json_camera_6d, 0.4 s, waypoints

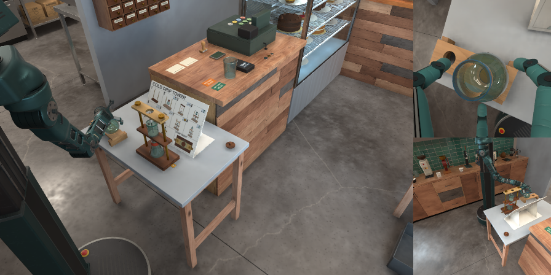R -545 -78 1724, -2 30 95, 56 79 -24, 113, tips 0 -65 153, 56 33 153, -56 32 153. Base. Camera 1181, -3 -75 -66
{"arm": {"position": [-0.545, -0.078, 1.724], "rotation": [0.827, -0.531, 0.184, 0.562, 0.791, -0.244], "gripper": 0.113, "thumb": [0.000, -0.065, 0.153], "index": [0.056, 0.033, 0.153], "middle": [-0.056, 0.032, 0.153]}, "base": [0.000, 0.000, 0.000]}

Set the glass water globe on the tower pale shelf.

{"arm": {"position": [-0.546, -0.067, 1.745], "rotation": [0.827, -0.531, 0.183, 0.562, 0.791, -0.243], "gripper": 0.114, "thumb": [0.000, -0.065, 0.153], "index": [0.057, 0.032, 0.153], "middle": [-0.056, 0.032, 0.153]}, "base": [0.000, 0.000, 0.000]}
